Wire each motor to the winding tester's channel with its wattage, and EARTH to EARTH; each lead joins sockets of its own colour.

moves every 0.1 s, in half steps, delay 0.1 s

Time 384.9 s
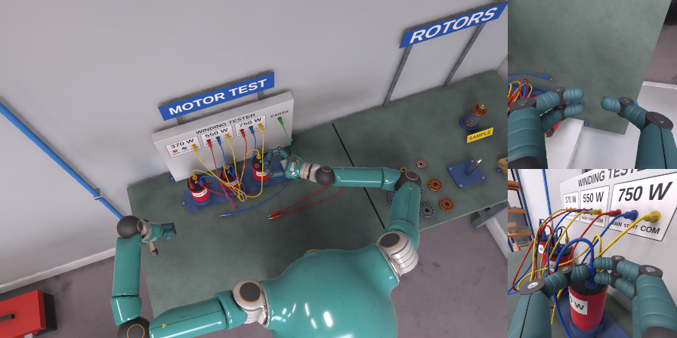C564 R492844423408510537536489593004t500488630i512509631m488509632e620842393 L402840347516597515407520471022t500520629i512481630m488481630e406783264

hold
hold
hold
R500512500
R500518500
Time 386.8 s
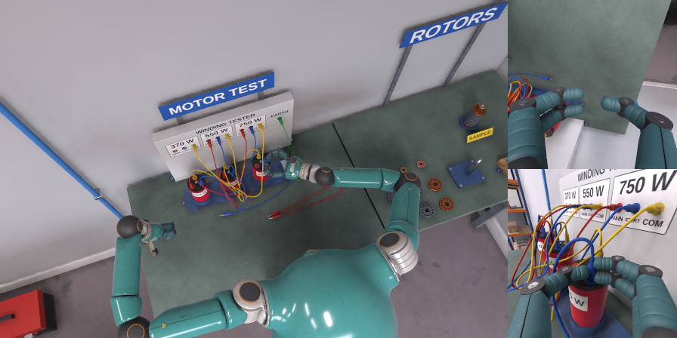C564 R492847423408511537536489593004t500488630i512509631m488509632e620844392 L402840347516597515407520471022t500520629i512481630m488481630e406783264

hold
Rt500520484i500484489m500481487 L512506504500508500500t500508500i500492500m500492500
R502500500t500511492i500493494m500491493 L526514510502518500500t500515503i500484505m500483505
R506498498t500499498i500503498m500503497 L546524520504532498500t500517509i500481513m500481513
R510494496t500495500i500507500m500507499 L564534529506546496500t500516514i500486512
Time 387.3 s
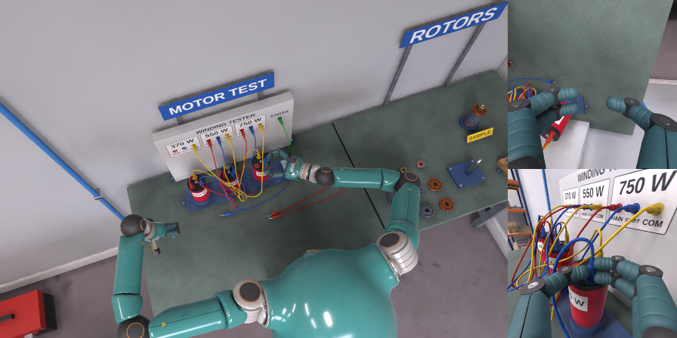C564 R492847423408511537536489593004t500488630i512510631m488509631e620844392 L406842348518597515404521479042t500530631i512471634m488471634e406783265

R520490492t500494500i500507500m500507499 L574538533510558496500i500492508m500492508
R528486490i500504501m500505501e528480496 L580540533514566496500i500495504m500495504
R534478486t500495500i500505500m500505500 L580540533516570494500
R542470484498500498500t500497500i500503500 L578540535516570492500
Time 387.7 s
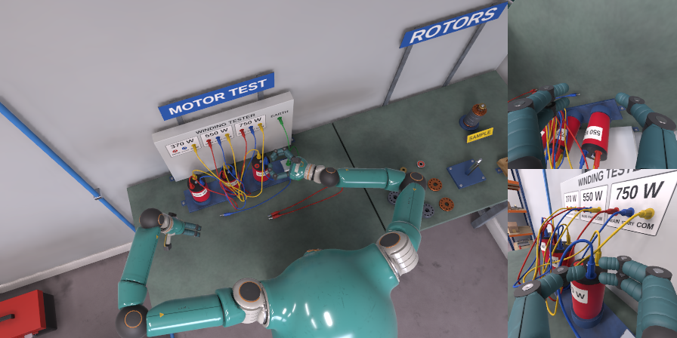C564 R497844421408511537536489593017t500482630i512516631m488516630e624842392 L423850355527596513406523525068t500543645i512458645m488458645e403786272

R558470489488502492500 L576540535520570492500t500501499
R574474495476502486500 L578542533522570492500
R590488501464502482500 L576544535524566492500t500501500e491522560
R598498507460504478500e568358461 L572546537522560492500e493524564
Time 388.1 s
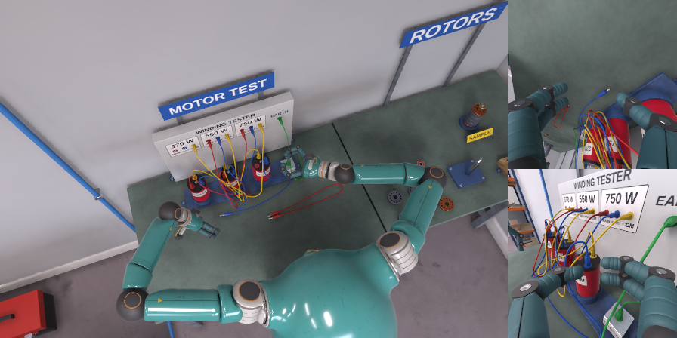C564 R511838419409522536537498593022t500480630i512519631m488519630e636827390 L440859363538592509434520572070t500544644i512457645m488457645e400790284

R590498507464508478500 L554542533518546494500e497524558
R574500503468508482500 L534538524514532496500
R566498499470508484500 L522532522512522496500
R568498497470510482500 L516528518508516496500
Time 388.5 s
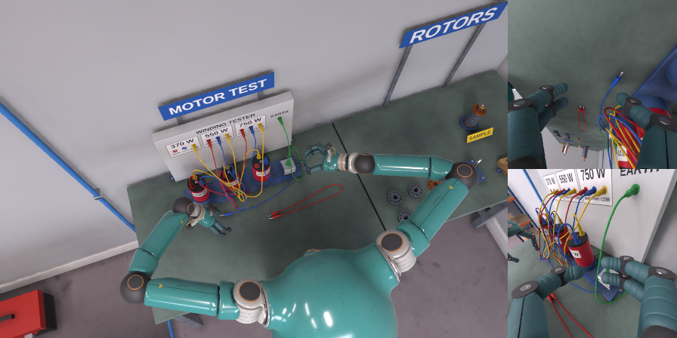C564 R529838420416544532543516589022t500480630i512519631m488519630e648800381 L450868369545589507461512591070t500544644i512457645m488457645e399795296

R576498493468512480500 L512522514
R580498489464512478500 L508516510
R588498483460516474500 L504512506
R598498479458520470500 L500506504
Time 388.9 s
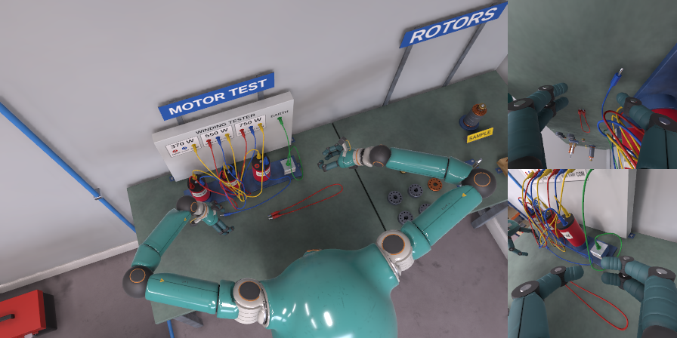C564 R547838419427563527555529579022t500480630i512519631m488519630e655791370 L453873372546588507466510593070t500544644i512457645m488457645e399799301

R602500477458524468500 L500502502
R602500477460526466500
R604502481464528466500
R604504485468528466500
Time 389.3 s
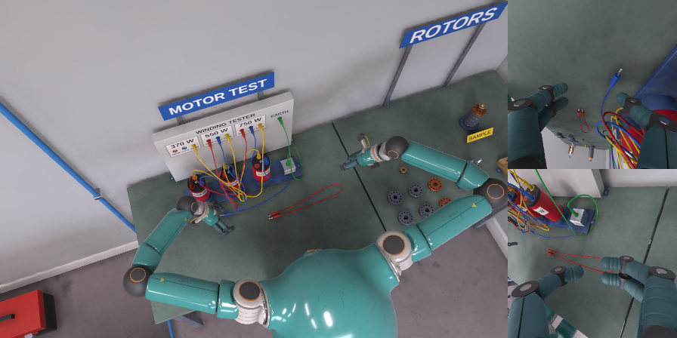C564 R570838414449585516575534557022t500480630i512519631m488519630e659786360 L453873372546588507465510593070t500544644i512457645m488457645e399799302

R604504489472528466500
R600504493476526468500
R588504495482520474500
R570502497488514482500
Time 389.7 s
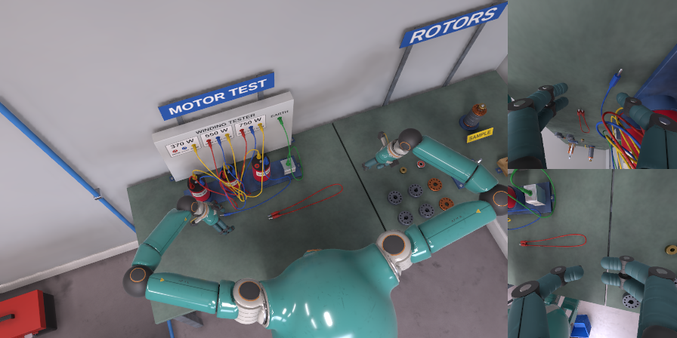C564 R592839411472596507591524535022t500480630i512519631m488519630e661785355 L453873372546588507465510593070t500544644i512457645m488457645e399799301

R550502499494508490500
R532502498
hold
R504500500
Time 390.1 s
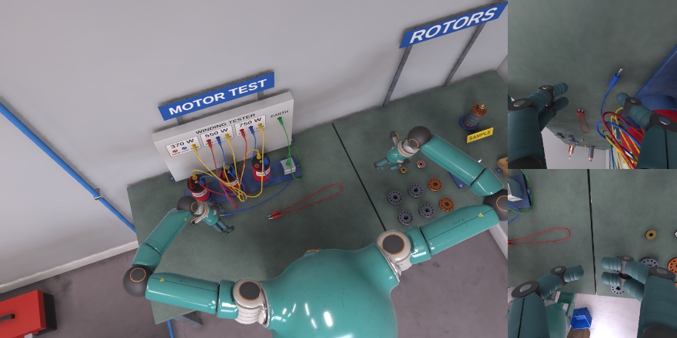C564 R602840410479598504593519530022t500480630i512519631m488519630e663784350 L453873372546588507465510593070t500544644i512457645m488457645e399799301

Re502508502
hold
hold
hold
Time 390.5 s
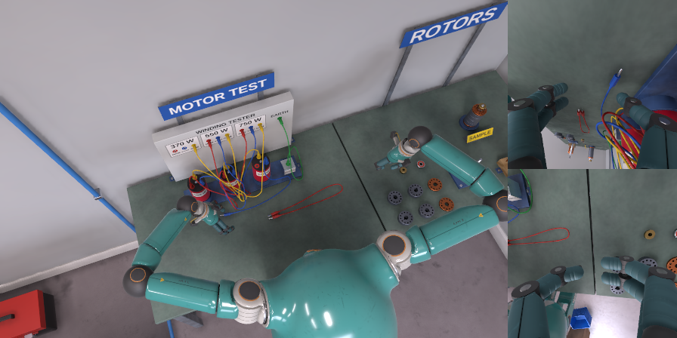C564 R602840410479598504594519530022t500480630i512519631m488519630e663785350 L453873372546588507465510593070t500544644i512457645m488457645e399799301

L502506504
L502512508
L504522514
L506528518
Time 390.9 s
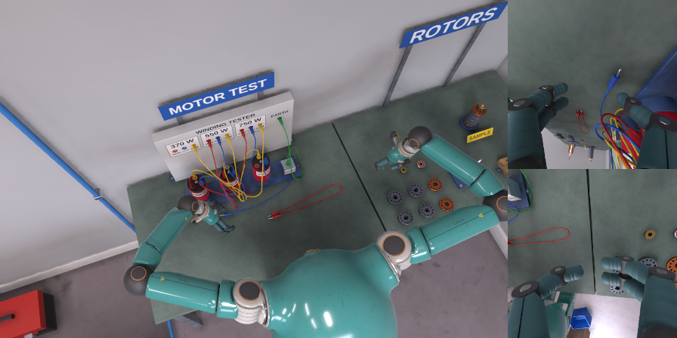C564 R602840410479598504594519530022t500480630i512519631m488519630e663785350 L453875374546588507465510593070t500544644i512457645m488457645e399800303

L512530514498500500500
L512526510
L510520504
L508514500
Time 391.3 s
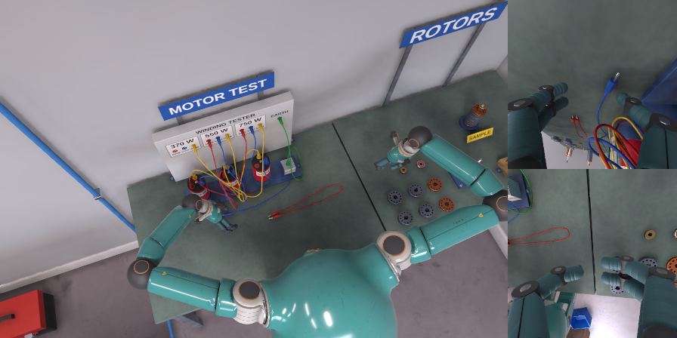C564 R602840410479598504594519530022t500480630i512519631m488519630e663785350 L455881377546589507465511593070t500544644i512457645m488457645e400804308

L506510500
L502506500
L500504496
L500502490
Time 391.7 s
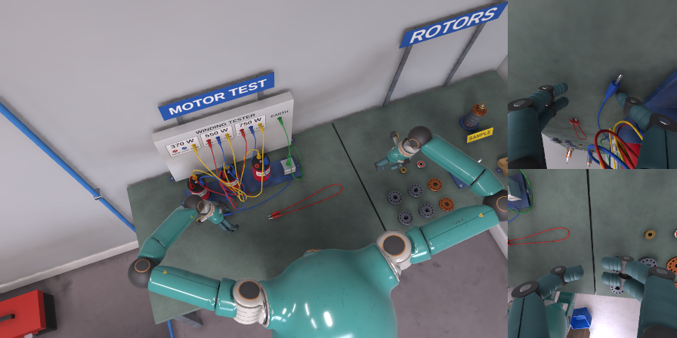C564 R602840410479598504594519530022t500480630i512519631m488519630e663785350 L456883376546589507465511593070t500544644i512457645m488457645e400805309

L504500482
L506498476
L508500468
L510500464
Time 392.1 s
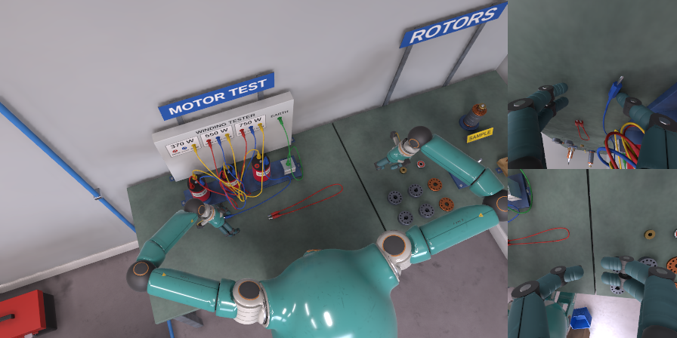C564 R602840410479598504594519530022t500480630i512519631m488519630e663785350 L457883372546589507465511593070t500544644i512457645m488457645e399804306

L514500458
L514500456
L516500456
L518500456
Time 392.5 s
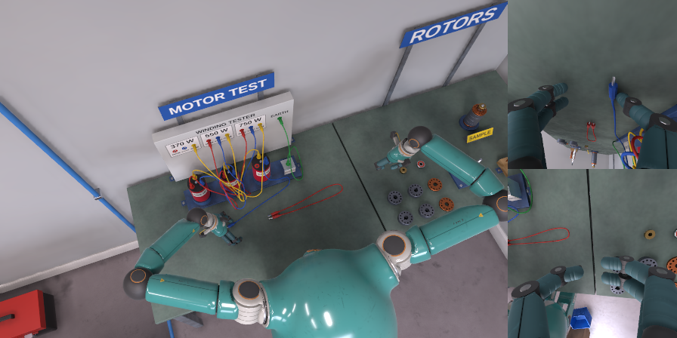C564 R602840410479598504594519530022t500480630i512519631m488519630e663785350 L460883363546589507465511593070t500544644i512457645m488457645e398802300

L520500458
L520500462
L516500470
L514500476
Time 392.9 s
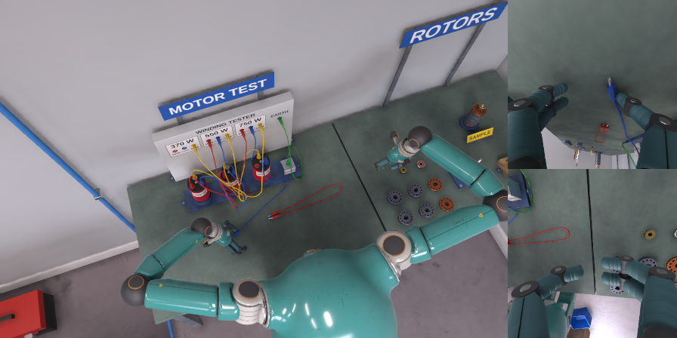C564 R602840410479598504594519530022t500480630i512519631m488519630e663785350 L465883354546588507465511593070t500544644i512457645m488457645e398800295

L510500482e502490496
L506498488
L502484498
L498472502502504502500
